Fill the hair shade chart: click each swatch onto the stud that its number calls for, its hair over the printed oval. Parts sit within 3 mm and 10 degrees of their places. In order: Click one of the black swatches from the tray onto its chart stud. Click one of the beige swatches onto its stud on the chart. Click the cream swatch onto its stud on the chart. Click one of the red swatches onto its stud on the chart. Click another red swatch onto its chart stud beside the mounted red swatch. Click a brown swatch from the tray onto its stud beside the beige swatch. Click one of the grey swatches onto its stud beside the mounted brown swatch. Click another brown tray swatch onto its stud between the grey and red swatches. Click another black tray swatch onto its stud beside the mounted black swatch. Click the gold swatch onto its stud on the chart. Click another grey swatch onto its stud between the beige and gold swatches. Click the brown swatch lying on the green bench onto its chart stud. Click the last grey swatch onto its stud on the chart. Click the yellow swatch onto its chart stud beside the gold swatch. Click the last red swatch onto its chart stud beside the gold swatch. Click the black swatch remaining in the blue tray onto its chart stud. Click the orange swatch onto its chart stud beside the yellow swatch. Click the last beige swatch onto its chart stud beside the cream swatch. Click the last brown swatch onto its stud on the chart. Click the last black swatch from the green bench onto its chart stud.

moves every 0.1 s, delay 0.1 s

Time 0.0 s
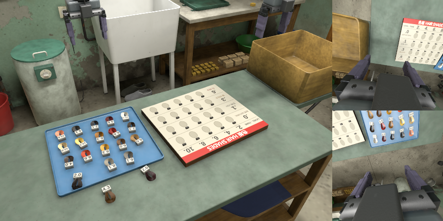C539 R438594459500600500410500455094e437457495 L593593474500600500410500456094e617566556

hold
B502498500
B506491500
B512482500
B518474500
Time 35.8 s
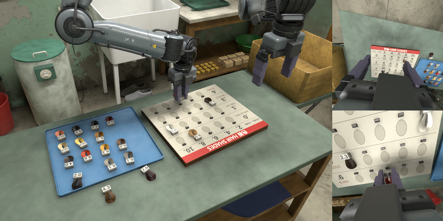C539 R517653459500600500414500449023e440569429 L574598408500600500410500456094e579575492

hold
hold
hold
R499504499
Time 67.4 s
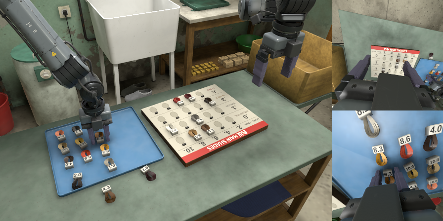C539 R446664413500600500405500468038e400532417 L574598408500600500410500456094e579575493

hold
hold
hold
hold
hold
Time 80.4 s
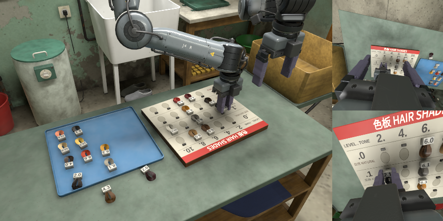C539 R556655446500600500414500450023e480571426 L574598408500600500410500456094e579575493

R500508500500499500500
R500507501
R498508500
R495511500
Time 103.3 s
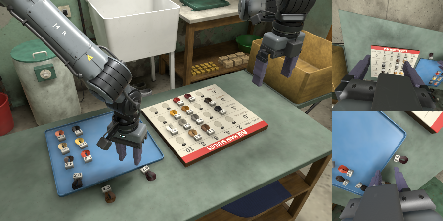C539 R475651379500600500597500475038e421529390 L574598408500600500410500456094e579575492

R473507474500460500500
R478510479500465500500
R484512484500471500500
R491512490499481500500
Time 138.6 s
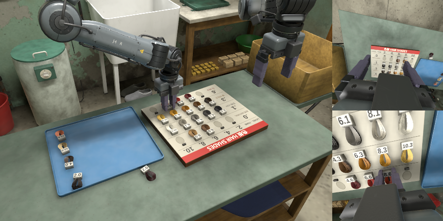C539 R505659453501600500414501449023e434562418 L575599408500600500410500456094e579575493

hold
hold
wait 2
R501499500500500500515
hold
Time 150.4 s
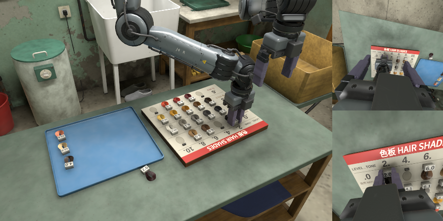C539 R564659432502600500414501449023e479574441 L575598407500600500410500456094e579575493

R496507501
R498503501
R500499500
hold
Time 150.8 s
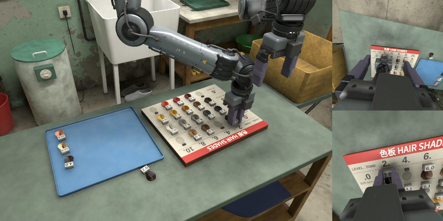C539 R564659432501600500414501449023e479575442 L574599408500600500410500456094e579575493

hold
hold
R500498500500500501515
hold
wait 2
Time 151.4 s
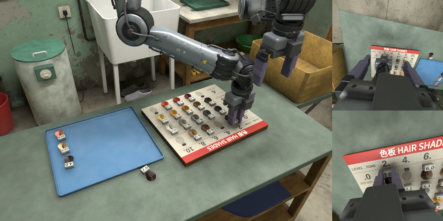C539 R564659432501600500414501449023e479575441 L574598408500600500410500456094e579575492

hold
hold
R499496500
R500488500
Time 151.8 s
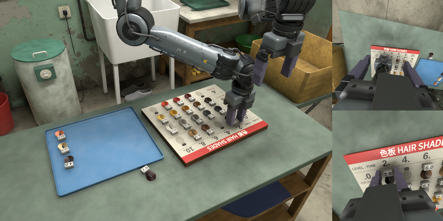C539 R564658432500600500414500449038e479574442 L574598408500600500410500456094e579575492

R491484499
R476486498
R460491496
R452495495
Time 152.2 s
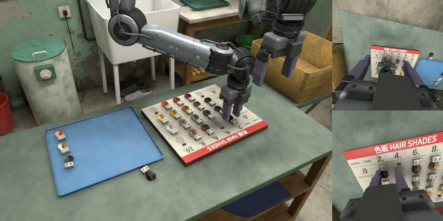C539 R557652431500600500414500449038e473575444 L575598408500600500410500456094e579575493

R449496495e454498509
R448497495500499500500
R448498494
R448499494
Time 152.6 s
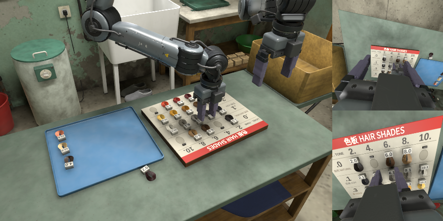C539 R538650429501600500414500449038e453575449 L574598408500600500410500456094e579575493

R448499494
R448499494
R448500495
R448500495e464483509
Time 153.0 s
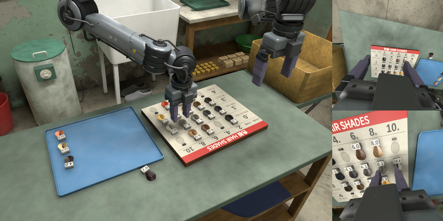C539 R512649426501600500414501449038e435570456 L574598408500600500410500456094e579575493

R448500494
R448500493
R449500495
R449501495
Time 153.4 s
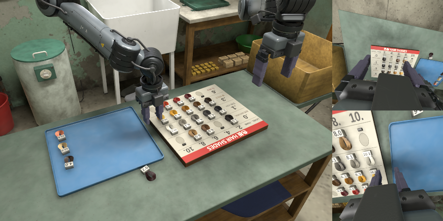C539 R491649424501600500414500449038e419561459 L574598408500600500410500456094e579575492

R449501494e467472495
R448501494500499500500
R448502494
R448502495
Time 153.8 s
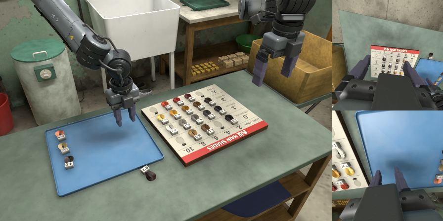C539 R465650421501600500415501448038e404549458 L574598408500600500410500456094e579575493

R448502494
R448503494
R448503494
R449504495
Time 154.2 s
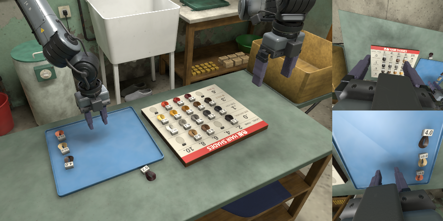C539 R442651418501600500415501448038e394536456 L574598408500600500410500456094e579575493

R450505495
R452506495
R458508495
R467510496
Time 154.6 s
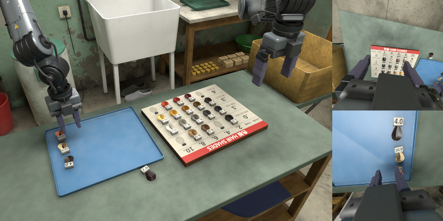C539 R423653416501600500415501448038e389526455 L574598408500600500410500456094e579575493

R479511498
R491511499
R499508500
hold
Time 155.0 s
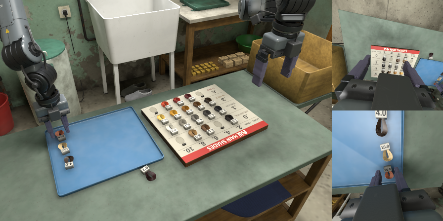C539 R413658415501600500415501448038e389527454 L574598408500600500410500456094e579575493

hold
hold
R500506501500499500500
R500512501
R500514501
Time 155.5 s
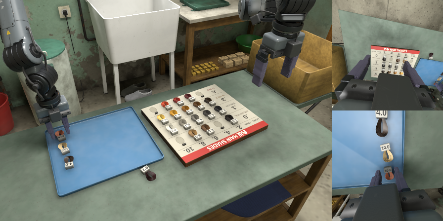C539 R413659415500600500415500447038e390528454 L574598408500600500410500456094e579575493

R500512500
R500506499
R500502500
hold
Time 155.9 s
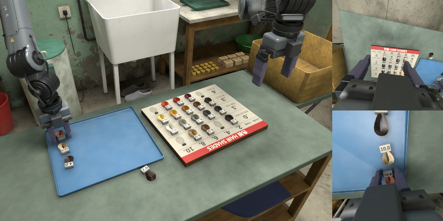C539 R413664415501600500415501447038e392532454 L574598408500600500410500456094e579575493

R500500501500500501462
hold
hold
hold
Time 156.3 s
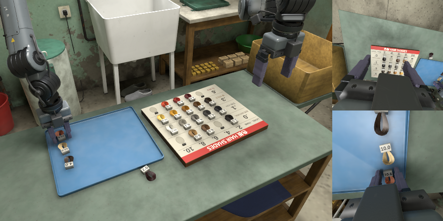C539 R413664415500600500415500447038e392533454 L574598408500600500410500456094e579575493

hold
hold
hold
hold
R500491499
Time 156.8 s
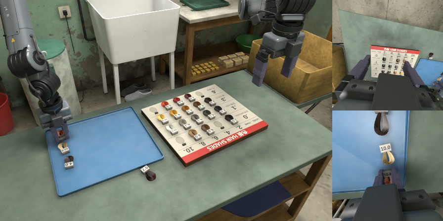C539 R413664415500600500415500447023e392533454 L574598408500600500410500456094e579575493

R502482500
R509477504
R521477508
R533481512e496491504
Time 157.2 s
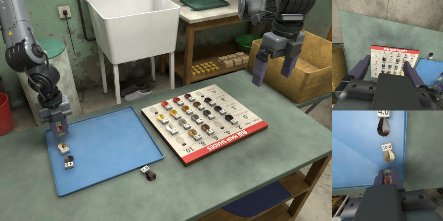C539 R415658416500600500415500447023e390527455 L574598408500600500410500456094e579575493

R541486515500501499500e500499506
R545490516
R546493518
R546494517
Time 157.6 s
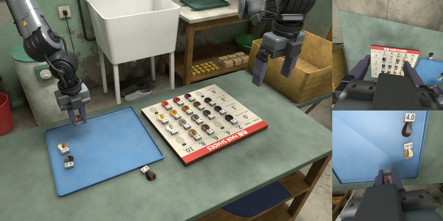C539 R432651422500600500415500448023e389527458 L574598408500600500410500456094e579575493

R546495517
R546497517
R546499517500501500500
R546499517
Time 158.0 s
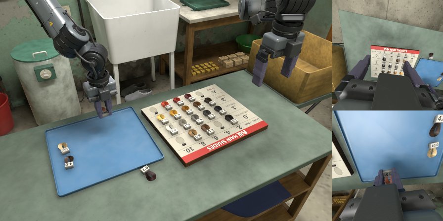C539 R452649430500600500415500448023e394535463 L574598408500600500410500456094e579575493

R546500517
R546501517
R545502517
R544503517
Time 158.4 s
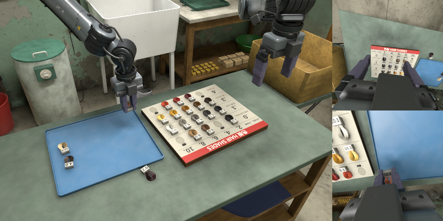C539 R472649438500600500414500449023e403545467 L574598408500600500410500456094e579575493

R541505515
R533508512
R524510509500501500500
R512511505
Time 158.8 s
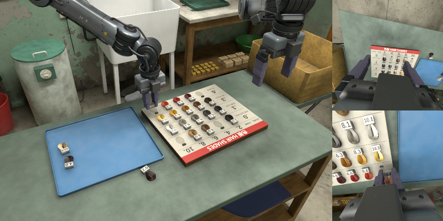C539 R490651444500600500414500449023e411555463 L575598408500600500410500456094e579575493

R504510502
R500507500
hold
hold
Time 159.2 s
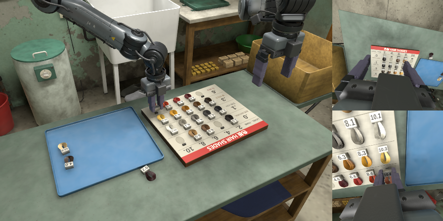C539 R493655446500600500414500449023e415558462 L574598408500600500410500456094e579575493

hold
R499503501
R499507501
R500507500
R500507500
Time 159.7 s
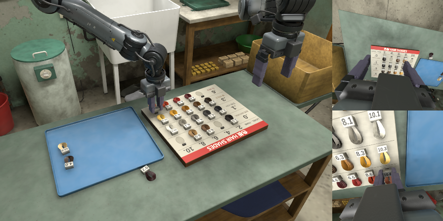C539 R493656446500600500414500449023e415558461 L574598408500600500410500456094e579575493

R498508500e501502496
R496510501
R495511502
R494514502
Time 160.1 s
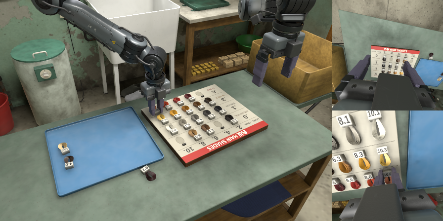C539 R493659446501600500414501449023e416559461 L574598408500600500410500456094e579575493

R493515502
hold
R495510502
R497505501
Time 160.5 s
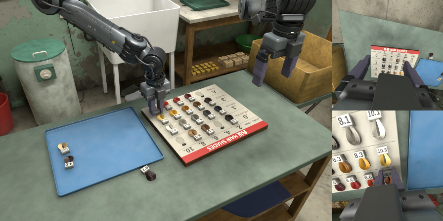C539 R493659446501600500414501449023e415558461 L575599408500600500410500456094e579575493

R498502501
R499499500
hold
hold
hold
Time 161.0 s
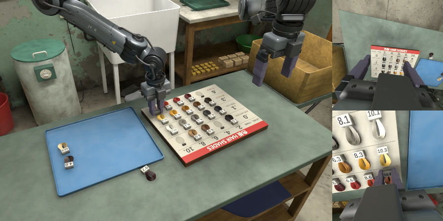C539 R493659446501600500414500449023e416559461 L574598408500600500410500456094e579575492

R500499500500500501515
hold
hold
hold
hold
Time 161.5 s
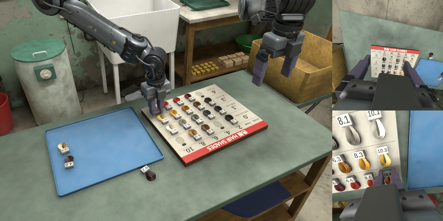C539 R493659446500600500414500449023e416559461 L574598408500600500410500456094e579575492

hold
R500495500
R499487500
R491483496500499500500
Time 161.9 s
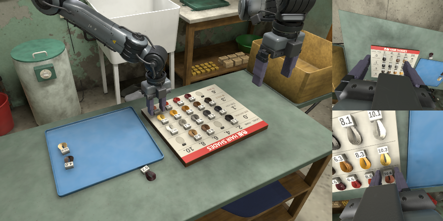C539 R493658446500600500414500449038e416559461 L574598408500600500410500456094e579575492

R479484487
R466488479500499500500
R458493475e483480515
R454496472500499500500
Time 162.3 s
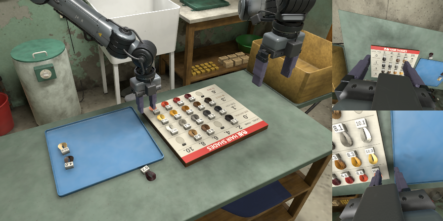C539 R483651439500600500415500448038e409553465 L574598408500600500410500456094e579575492

R453497470
R453498471500499500500
R453499472500498500500
R453500471
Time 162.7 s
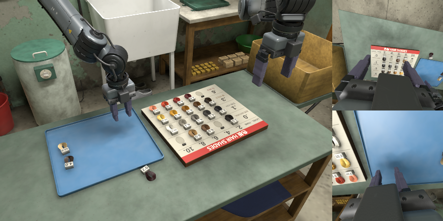C539 R464650428501600500415500447038e403545468 L574598408500600500410500456094e579575493

R454501471500499501500e486486482
R454503471500499501500
R454504471500498500500
R454505473
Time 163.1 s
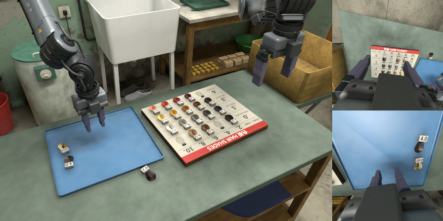C539 R444650415500600500416500445038e397539461 L574598408500600500410500456094e579575493

R456506473500499500500
R463509476
R472512482
R482513489500499501500
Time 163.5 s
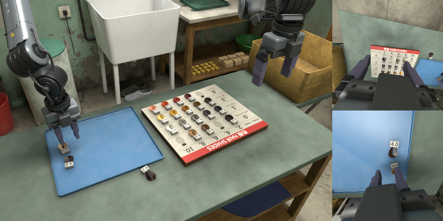C539 R424654402501600500417501444038e394536454 L574598408500600500410500456094e579575493

R492512496
R499509499
hold
hold
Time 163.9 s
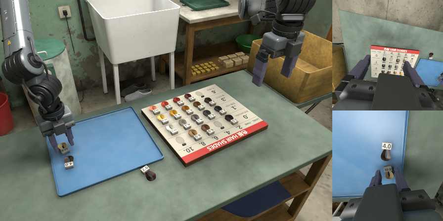C539 R420658400500600500418500443038e396538451 L574598408500600500410500456094e579575493

hold
R500506500500501500500
R501512500500502500500
R501513500
